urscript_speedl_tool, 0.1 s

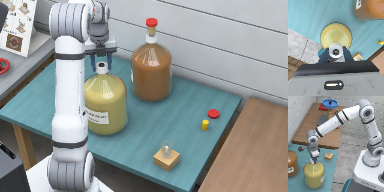R -164 1070 1360, 0 100 0, 99 1 16, 45. Camera 1353, -1 67 75, 100 1 0

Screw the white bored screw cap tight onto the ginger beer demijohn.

speedl(in_tool([0.000, -0.001, 0.004, -0.01, -0.03, 2.09]), a=5)
rq_move(163)
